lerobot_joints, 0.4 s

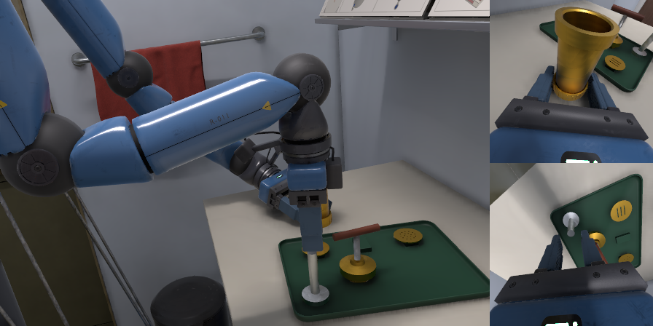R joints -2 4 98 0 -102 24, 461 -199 918, 0 0 -100, 36 93 0, 35. L joints 0 18 31 94 -54 53, 548 35 823, 48 -81 -34, -86 -51 0, 59. Torso joints 806. Base. Camera 290 -717 1245, 15 92 -35, 97 -21 -13
{"right_j1.pos": -2.3, "right_j2.pos": 4.1, "right_j3.pos": 98.0, "right_j4.pos": 0.2, "right_j5.pos": -102.2, "right_j6.pos": 23.5, "right_grip.pos": 37, "left_j1.pos": -0.1, "left_j2.pos": 17.7, "left_j3.pos": 31.1, "left_j4.pos": 94.5, "left_j5.pos": -53.8, "left_j6.pos": 52.7, "left_grip.pos": 63, "t1.pos": 806.4, "forward.pos": 0.0, "left.pos": 0.0, "turn_left.pos": 0.0}

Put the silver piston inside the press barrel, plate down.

{"right_j1.pos": -2.5, "right_j2.pos": 3.9, "right_j3.pos": 97.0, "right_j4.pos": 0.1, "right_j5.pos": -101.1, "right_j6.pos": 23.6, "right_grip.pos": 37, "left_j1.pos": -0.2, "left_j2.pos": 17.5, "left_j3.pos": 31.5, "left_j4.pos": 94.5, "left_j5.pos": -53.8, "left_j6.pos": 52.8, "left_grip.pos": 52, "t1.pos": 806.5, "forward.pos": 0.0, "left.pos": 0.0, "turn_left.pos": 0.0}
